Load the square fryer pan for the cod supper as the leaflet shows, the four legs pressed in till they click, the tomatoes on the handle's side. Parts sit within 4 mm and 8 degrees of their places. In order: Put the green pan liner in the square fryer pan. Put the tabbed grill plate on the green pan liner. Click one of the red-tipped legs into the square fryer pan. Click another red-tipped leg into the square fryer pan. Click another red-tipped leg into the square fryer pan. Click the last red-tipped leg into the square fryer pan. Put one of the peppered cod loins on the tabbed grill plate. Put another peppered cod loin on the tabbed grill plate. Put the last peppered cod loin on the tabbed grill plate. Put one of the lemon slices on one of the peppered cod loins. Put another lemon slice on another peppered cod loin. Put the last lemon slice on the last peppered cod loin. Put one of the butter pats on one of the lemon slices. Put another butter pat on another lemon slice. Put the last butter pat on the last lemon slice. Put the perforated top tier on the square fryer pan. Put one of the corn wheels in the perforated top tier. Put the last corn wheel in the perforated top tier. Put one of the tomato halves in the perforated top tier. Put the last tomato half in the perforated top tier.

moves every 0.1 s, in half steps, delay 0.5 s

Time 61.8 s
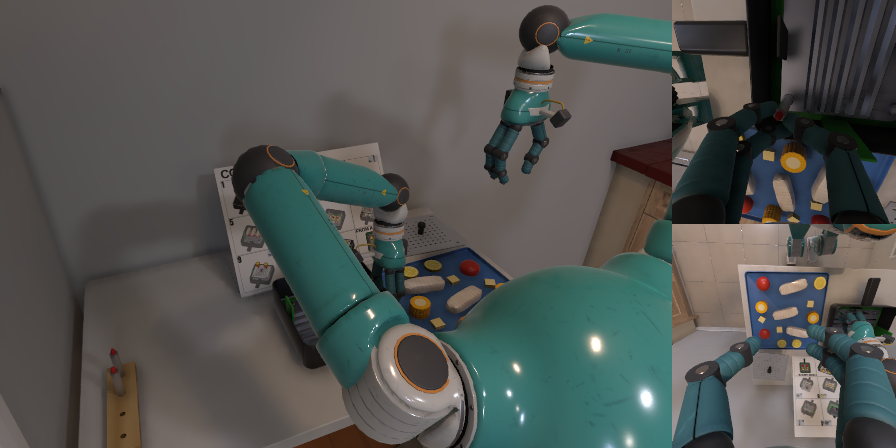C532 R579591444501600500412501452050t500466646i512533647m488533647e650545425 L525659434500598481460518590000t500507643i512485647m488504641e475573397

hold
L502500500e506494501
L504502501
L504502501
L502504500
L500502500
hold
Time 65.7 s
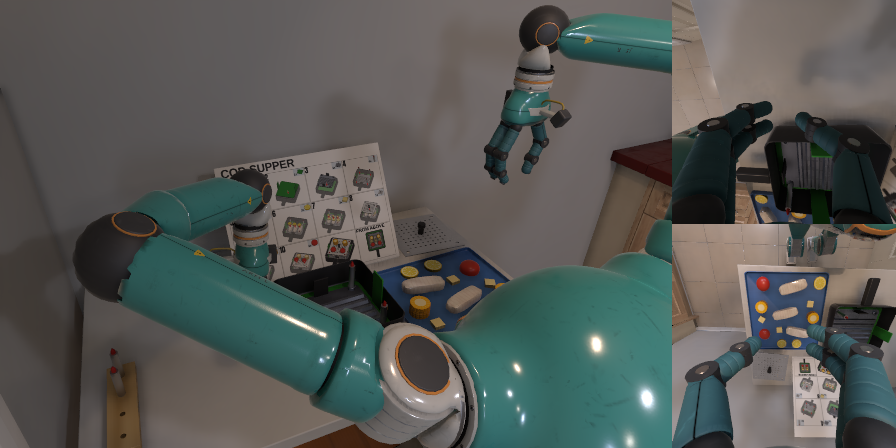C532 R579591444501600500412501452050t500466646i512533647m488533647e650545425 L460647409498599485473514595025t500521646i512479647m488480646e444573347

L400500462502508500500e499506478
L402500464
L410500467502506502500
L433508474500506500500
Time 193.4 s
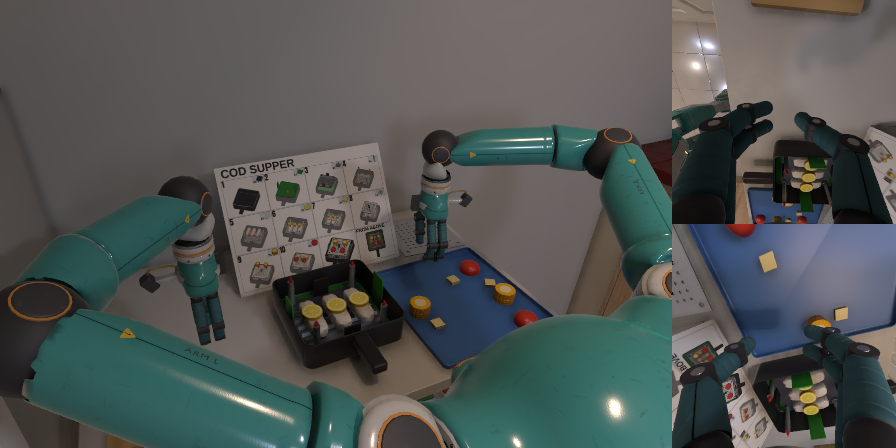C532 R551648466499600500522500402051t500461646i512529647m488528647e623584446 L447638393500600501460499591024t500520645i512480647m488480646e438572319

R519550511500488500500t500507499i500497499m500497499e508514501
R509552505500490498500t500502500i500501500m500502500
R504548503500490500500
R502536500500492500500i500503501m500503501
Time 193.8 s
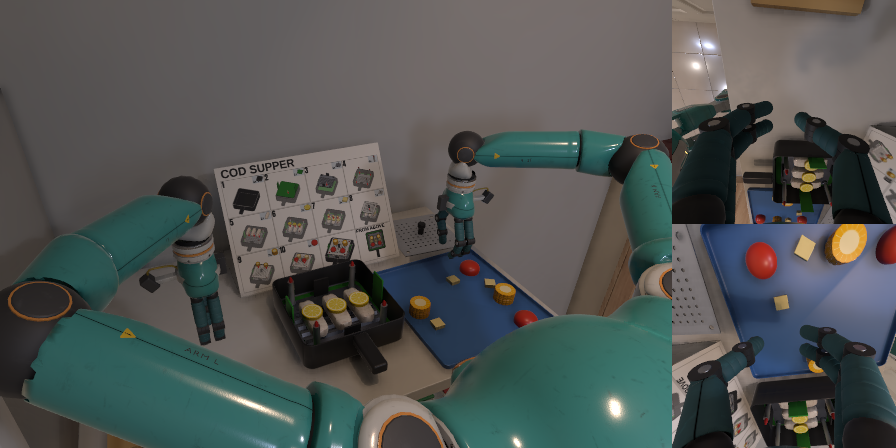C532 R565652472499600500534500406039t500469645i512524646m488525646e634586444 L447638393500600501460499591024t500520645i512480647m488480646e438572319

R500520500
R498508500500498500500
hold
hold
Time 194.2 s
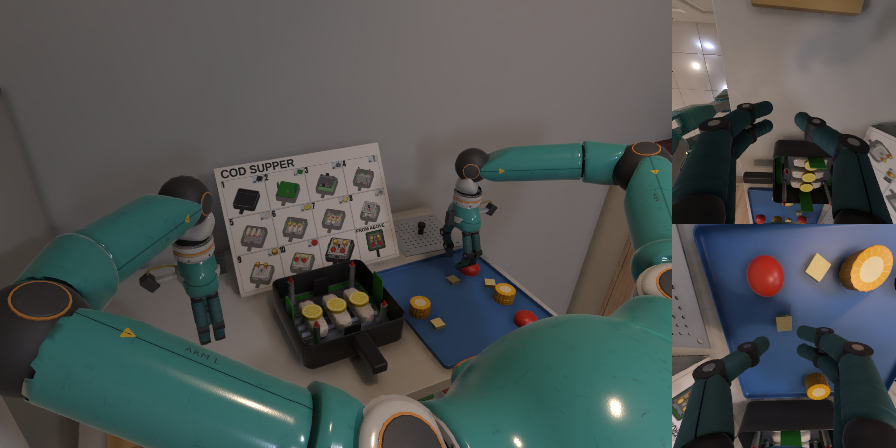C532 R570662475499600500543500410030t500475645i512522646m488522646e637590445 L447638393500600501460499591024t500520645i512480647m488480646e438572319

R500500500
hold
hold
R500516500
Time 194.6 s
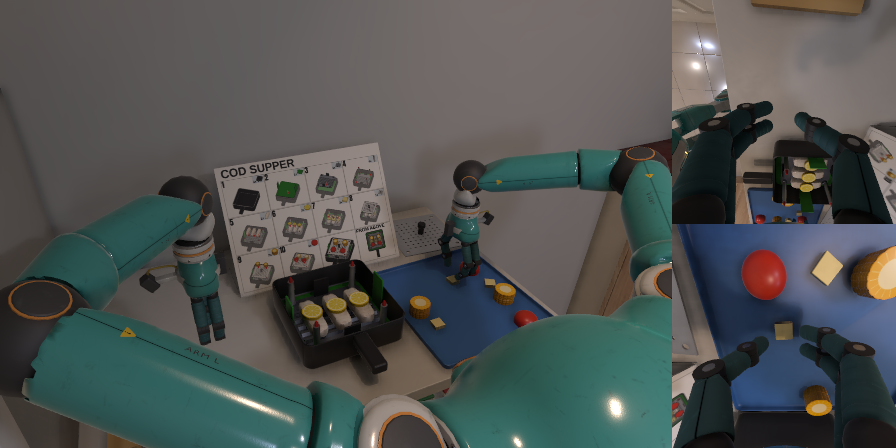C532 R570668475499600500546500411034t500474645i512525646m488525647e636592445 L447638393500600501460499591024t500520645i512480647m488480646e438572319

R500532500500498500500
R502534500
R502526502
R502516500
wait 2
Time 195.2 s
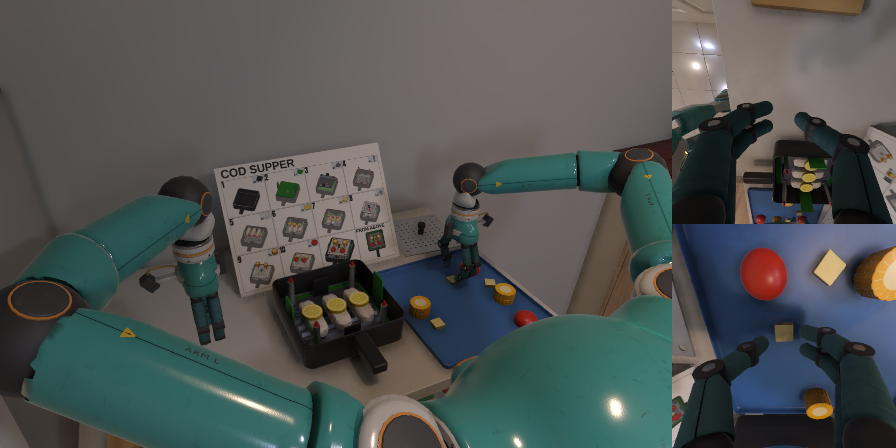C532 R570670475499600499547500412034t500474645i512525646m488525647e636593445 L447638393500600501460499591024t500520645i512480647m488480646e438572319

Rt500503500i500496500m500496500
Rt500504500m500495500
Rt500504500i500495500m500495500
Rt500504500i500495500m500495500
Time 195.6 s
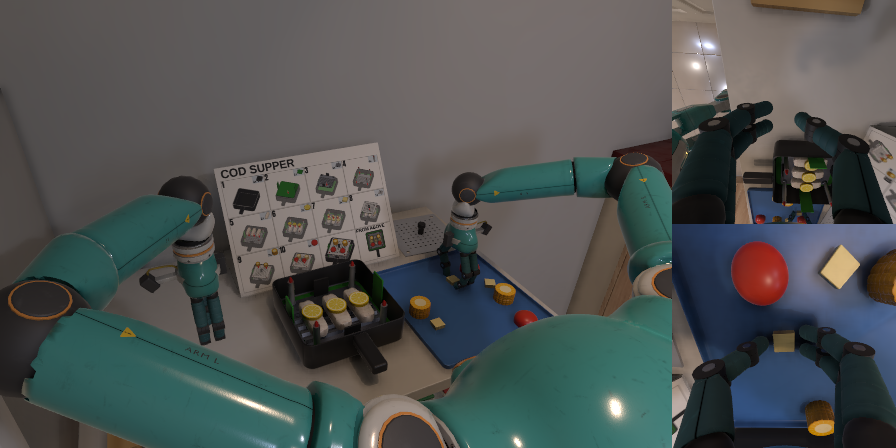C532 R570675475499600499547500412034t500474645i512525646m488525647e636595446 L447638393500600501460499591024t500520645i512480647m488480646e438572319

Rt500504500m500495500
Rt500504500i500496500m500495500
Rt500499500i500499500m500495500
Rt500502499i500498499m500498499
Rt500506498i500496499m500497499
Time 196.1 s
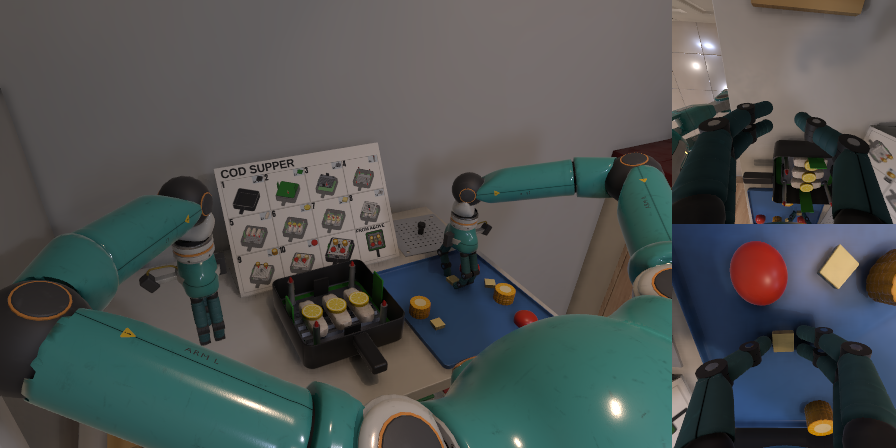C532 R571675475500600499547500412027t500478645i512521646m488521647e636595446 L447638393500600501460499591024t500520645i512480647m488480646e438572319

Rt500510497i500494498m500495498
R500498500t500509497
R500482500i500494498m500494498
R498460500i500493498m500493498
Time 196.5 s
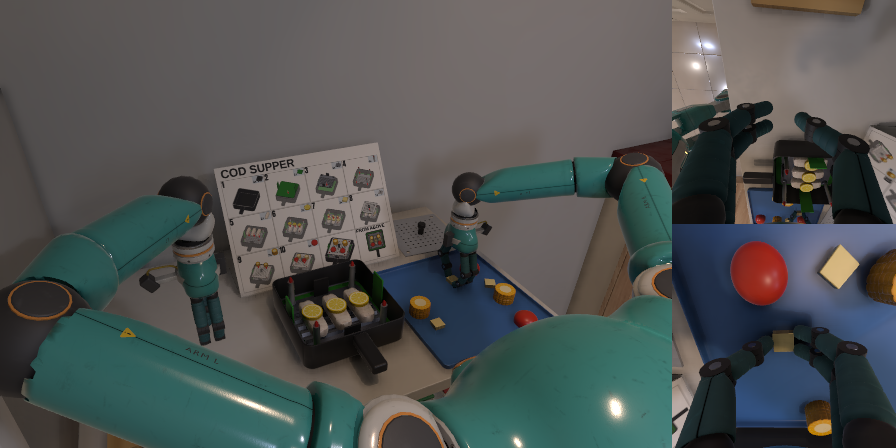C532 R570675475499600499547500412021t500480646i512518647m488518647e636595446 L447638393500600501460499591024t500520645i512480647m488480646e438572319

R496430499
R492410497
R474408486e487458494
R453420475
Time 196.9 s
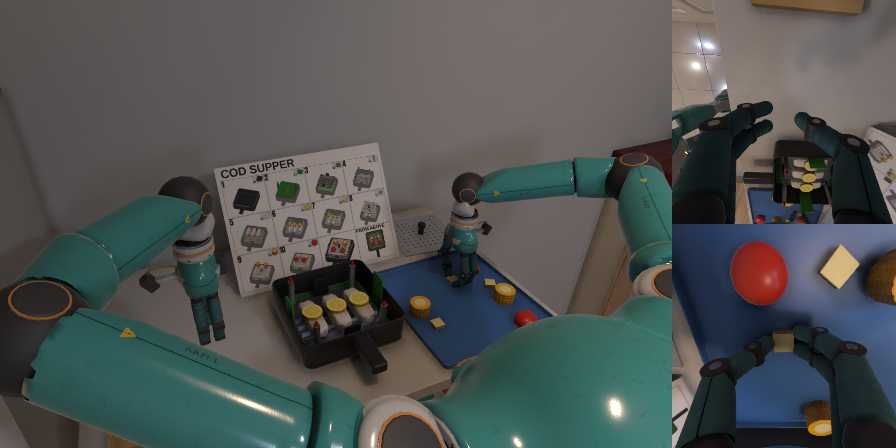C532 R571675475500600499547500412019t500481645i512518646m488517646e636595446 L447638393500600501460499591024t500520645i512480647m488480646e438572319

R430446466
R415470460500502500500
R407488455
R405498454
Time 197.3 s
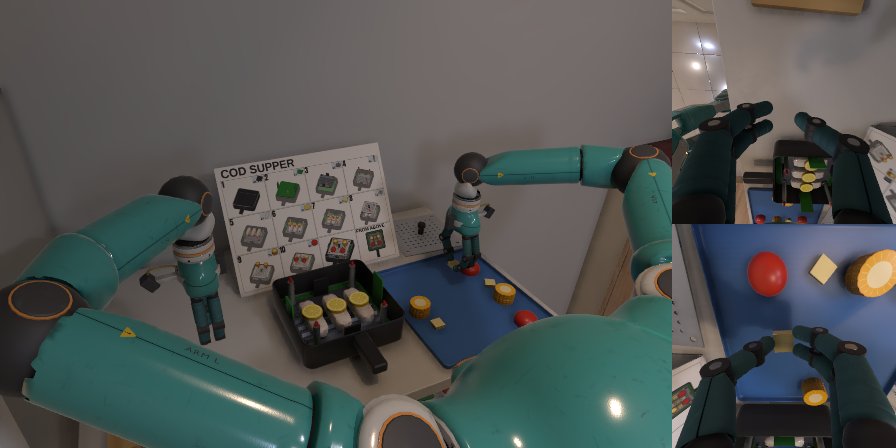C532 R570660475499600500547500412019t500481645i512517646m488517646e637590445 L447638393500600501460499591024t500520645i512480647m488480646e438572319

R405500454500502500500
R405500454e414494496
R405500454500502502500e415492490
R405498454500502502500
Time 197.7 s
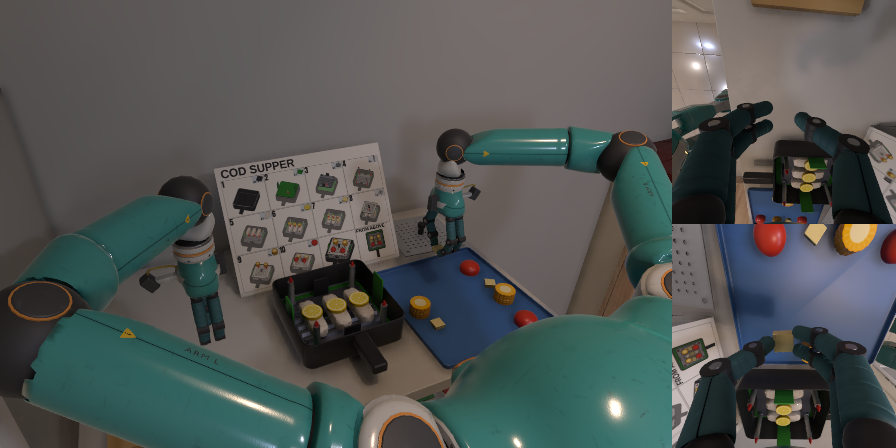C532 R555648468499600500547500412019t500481645i512517646m488517646e626584446 L447638393500600501460499591024t500520645i512480647m488480646e438572319

R409502455500502500500
R407500457500502500500
R407498455
R406500452500502502500
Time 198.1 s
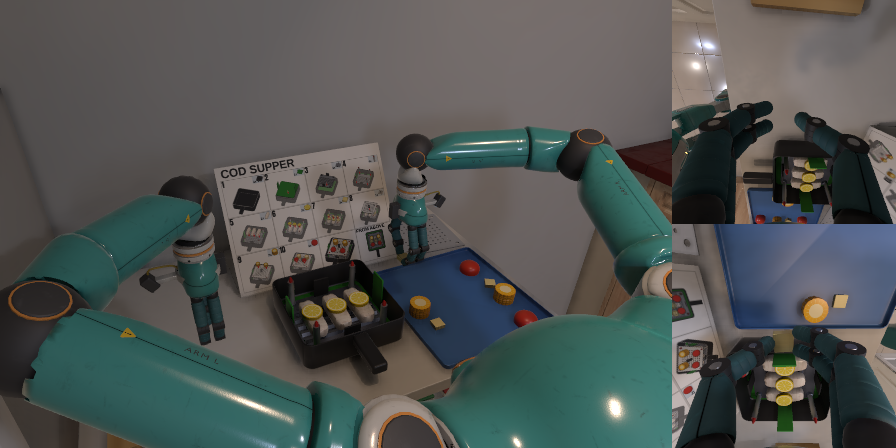C532 R534647458500600499546500411019t500481645i512517646m488517646e607584446 L447638393500600501460499591024t500520645i512480647m488480646e438572319

R409508457
R417518460502502500500
R437536471502502500500
R460550482500502502500
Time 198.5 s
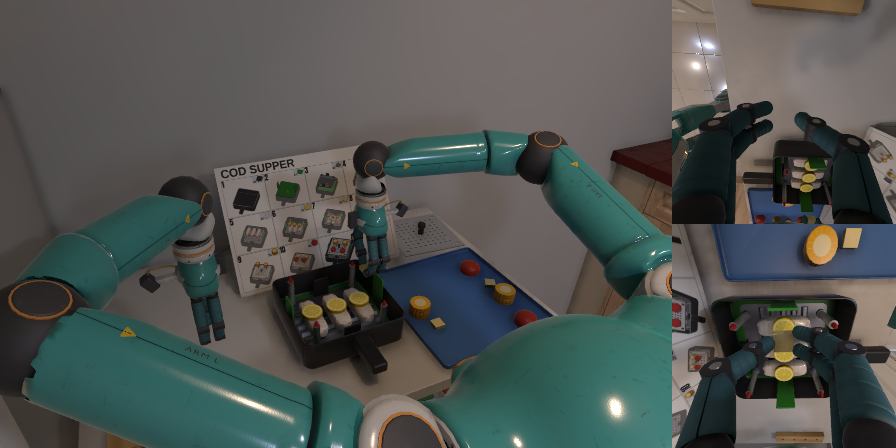C532 R513647448500600499544499410019t500481645i512517646m488517646e587584442 L447638393500600501460499591024t500520645i512480647m488480646e438572319

R483546492
R494532497
R498518500
hold
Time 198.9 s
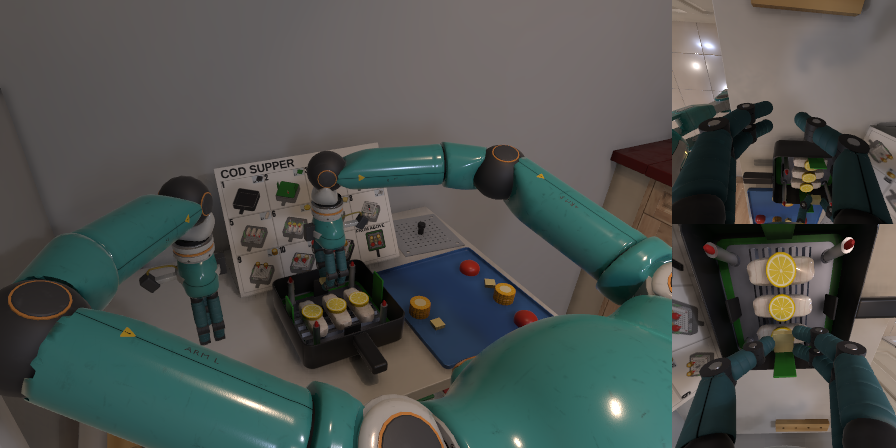C532 R493649438500600499543499410019t500481645i512517646m488517646e567588433 L447638393500600501460499591024t500520645i512480647m488480646e438572319

hold
R502500500
hold
hold
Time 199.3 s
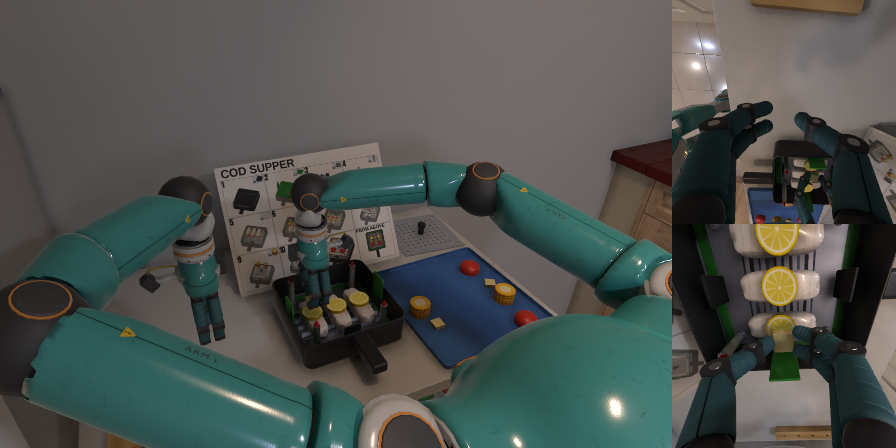C532 R488658436499600499542499409019t500481645i512517646m488517646e562593430 L447638393500600501460499591024t500520645i512480647m488480646e438572319

hold
R501510504
R503522506502500498500
R503524505
